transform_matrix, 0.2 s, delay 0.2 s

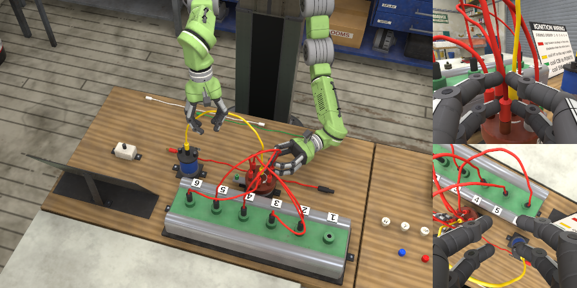R 731 6 1222, 23 14 -96, 49 -87 -1, 25, tips 19 -21 147, 18 21 147, -18 21 147, -18 -20 147. L 615 186 947, 77 -64 4, -64 -77 -2, 1, tips 19 7 144, 18 -10 145, -18 -10 145, -18 13 146. Base. Camera 1538 307 2252, -58 -20 -79, -30 95 -2
right matrix: 0.844 0.486 0.229 0.731 0.464 -0.874 0.143 0.006 0.269 -0.014 -0.963 1.222; gripper: 0.025; thumb: 0.019 -0.021 0.147; index: 0.018 0.021 0.147; middle: -0.018 0.021 0.147; ring: -0.018 -0.020 0.147
left matrix: -0.041 -0.641 0.766 0.615 0.007 -0.767 -0.642 0.186 0.999 -0.021 0.035 0.947; gripper: 0.001; thumb: 0.019 0.007 0.144; index: 0.018 -0.010 0.145; middle: -0.018 -0.010 0.145; ring: -0.018 0.013 0.146
base: 0.000 0.000 0.000

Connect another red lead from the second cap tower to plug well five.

right matrix: 0.844 0.486 0.226 0.734 0.465 -0.874 0.141 0.008 0.266 -0.014 -0.964 1.220; middle: -0.018 0.020 0.147
left matrix: -0.010 -0.644 0.765 0.614 0.001 -0.765 -0.644 0.186 1.000 -0.006 0.008 0.942; gripper: 0.000; thumb: 0.019 -0.031 0.112; index: 0.018 0.042 0.092; middle: -0.018 0.043 0.091; ring: -0.018 -0.042 0.091
